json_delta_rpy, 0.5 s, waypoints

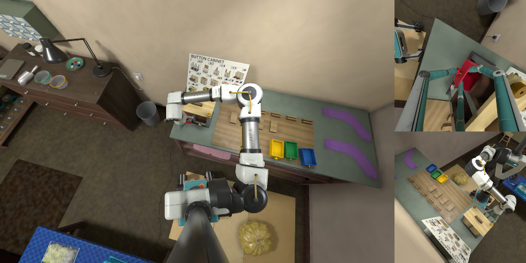R 526 38 100, 26 -13 -96, 88 -38 29, 32, tips 0 -16 200, 22 14 200, -21 13 200. Base. Camera 97 -8 1032, 35 -3 -94, -9 -100 0

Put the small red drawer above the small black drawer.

{"arm": {"position": {"x": 15.5, "y": -6.9, "z": -0.1}, "rotation": {"roll": -0.5, "pitch": -0.4, "yaw": 0.1}, "grip": 0.10, "thumb": {"thumb_x": 0.0, "thumb_y": 12.9, "thumb_z": -4.0}, "index": {"index_x": -0.4, "index_y": -8.7, "index_z": -1.1}, "middle": {"middle_x": 0.9, "middle_y": -9.0, "middle_z": -1.3}}}
